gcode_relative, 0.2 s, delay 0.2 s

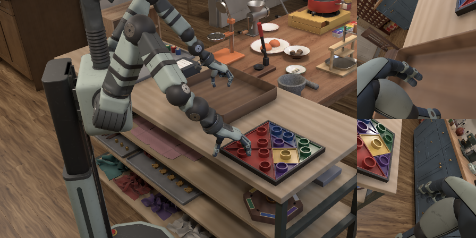R 433 -358 204, 0 0 -100, 100 0 0, 81, tips 13 -10 103, 18 89 104, 3 90 105, -11 90 102. L 516 259 109, 1 0 -100, -99 12 -1, 50, tips 13 -8 105, 20 -70 106, 5 -70 105, -8 -34 56. Base. Camera 225 -1462 1039, 4 85 -53, 99 -10 -9

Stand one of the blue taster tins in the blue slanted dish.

T2 G91 G1 X-17.4 Y46.0 Z2.0 A-0.2 B0.0 C5.7 S49.9
